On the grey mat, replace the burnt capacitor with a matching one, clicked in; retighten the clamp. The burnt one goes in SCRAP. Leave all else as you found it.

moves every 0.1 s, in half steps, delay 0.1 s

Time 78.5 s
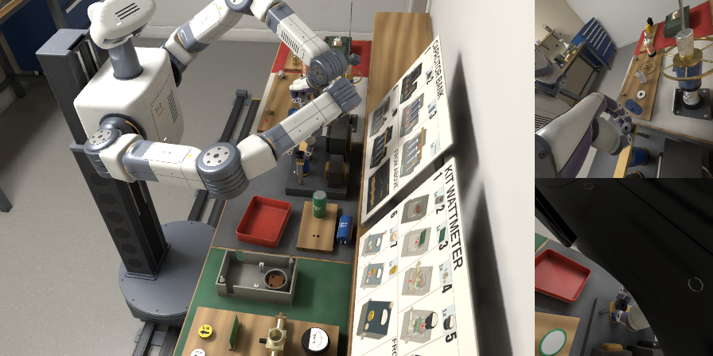C544 R507707487501600500412501547015t514532624i524562625m506562626r490543556l478542551e464673437 L516708538501600501553500415016t515471624i524440626m507440626r490457556l478459551e476636571

L502494496
Rt502517494i498491497
L503496498t503488497i498508497m499507497
R500500500500502500500 L503498498500502500500t501497499i499502499m500502499
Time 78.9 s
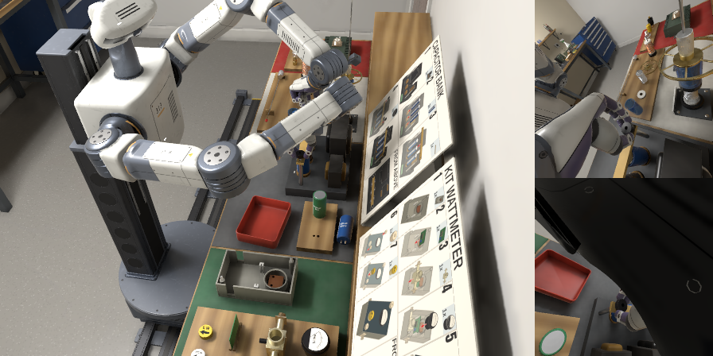C544 R507707488501600500412501547015t513532624i524562625m506563626r490543556l478542551e464673437 L516708537500600501553500415016t515471624i524440626m507440626r490457556l478459551e476636571

R500502500500504500500 L502502496500506500500t500501500i500499500m500499500
R500502500501510502500 L502502496498510501500t500503500i500497500m501497500
R500502500501522502500 L501500497498522501500t500505500i500494500m500494500e503502512
R502500499500554500500 L502500499498554501500t500507500i499491499m500491499r500500503l501502503
